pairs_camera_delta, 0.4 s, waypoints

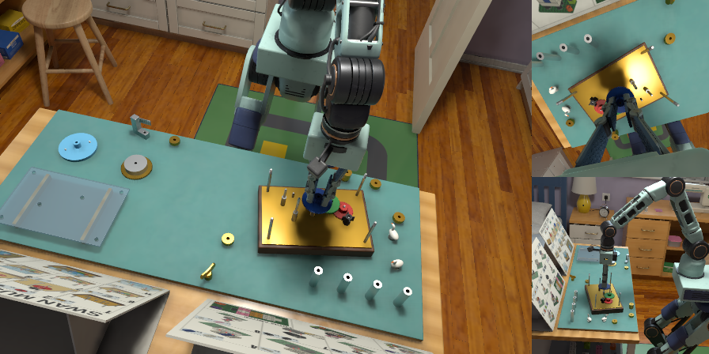R 104 34 820, -8 61 79, -97 -25 9, 16. Base. Camera 772, 9 -61 -79

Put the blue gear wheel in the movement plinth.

position x=-1 y=+5 z=+6 rotation rx=-0.4 ry=-0.1 rz=+0.0 grip=-15 | base forward=+0 left=+0 turn_left=+0.0
